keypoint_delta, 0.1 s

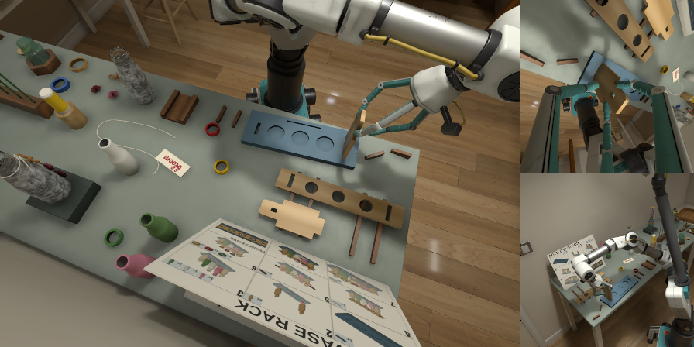R 233 529 358, -45 89 12, -85 -46 24, 40, tips 0 -26 200, 24 13 199, -24 13 200. Base. Camera 656, -2 91 41, 100 2 0

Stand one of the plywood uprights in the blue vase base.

R500503500487494503512508496t500500500i477497494m522498494 B500500500
